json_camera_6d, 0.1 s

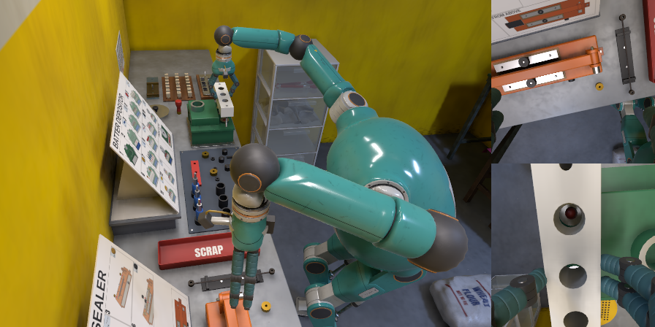R -92 -284 1434, -6 77 64, -98 9 -19, 44, tips 0 -31 145, 12 30 147, -12 30 147. L -2 188 659, -7 77 63, 8 -63 78, 126, tips 0 75 145, 12 -74 147, -12 -74 147. Base. Camera 862, 7 -77 -63
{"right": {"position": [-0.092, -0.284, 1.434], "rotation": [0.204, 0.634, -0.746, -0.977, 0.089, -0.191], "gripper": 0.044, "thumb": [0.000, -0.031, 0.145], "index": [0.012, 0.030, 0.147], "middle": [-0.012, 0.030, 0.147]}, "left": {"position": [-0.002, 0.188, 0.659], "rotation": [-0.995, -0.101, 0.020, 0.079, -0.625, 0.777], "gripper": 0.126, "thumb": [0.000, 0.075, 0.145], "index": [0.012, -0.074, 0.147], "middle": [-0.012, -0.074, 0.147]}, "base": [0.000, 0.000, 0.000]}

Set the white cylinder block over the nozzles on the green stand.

{"right": {"position": [-0.092, -0.280, 1.436], "rotation": [0.203, 0.634, -0.746, -0.977, 0.088, -0.192], "gripper": 0.029, "thumb": [0.000, -0.008, 0.138], "index": [0.012, 0.013, 0.143], "middle": [-0.012, 0.012, 0.142]}, "left": {"position": [-0.002, 0.188, 0.659], "rotation": [-0.995, -0.101, 0.020, 0.079, -0.625, 0.777], "gripper": 0.126, "thumb": [0.000, 0.075, 0.145], "index": [0.012, -0.074, 0.147], "middle": [-0.012, -0.074, 0.147]}, "base": [0.000, 0.000, 0.000]}
